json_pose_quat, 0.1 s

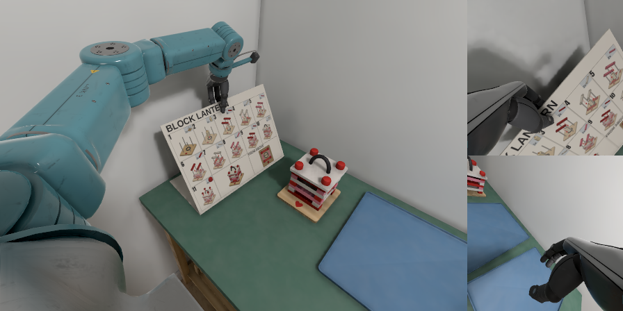R 492 -396 264, 0 0 -100, 98 18 0, 50, tips 15 14 124, 24 79 125, 6 79 125. L 557 537 247, -5 -24 -97, -19 -95 25, 0, tips 15 -43 123, 21 -56 125, 4 -55 125. Base. Head 44 41. Camera 115 59 613, 54 52 -66, 69 -72 0
{"right": {"position": [0.492, -0.396, 0.264], "rotation": [0.001, 0.641, 0.768, 0.000], "gripper": 0.050, "thumb": [0.015, 0.014, 0.124], "index": [0.024, 0.079, 0.125], "middle": [0.006, 0.079, 0.125]}, "left": {"position": [0.557, 0.537, 0.247], "rotation": [0.123, 0.987, -0.097, -0.015], "gripper": 0.000, "thumb": [0.015, -0.043, 0.123], "index": [0.021, -0.056, 0.125], "middle": [0.004, -0.055, 0.125]}, "base": [0.000, 0.000, 0.000], "head": [0.765, 0.717]}

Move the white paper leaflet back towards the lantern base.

{"left": {"position": [0.556, 0.528, 0.253], "thumb": [0.018, -0.068, 0.111], "index": [0.020, -0.039, 0.117], "middle": [0.005, -0.045, 0.120]}}
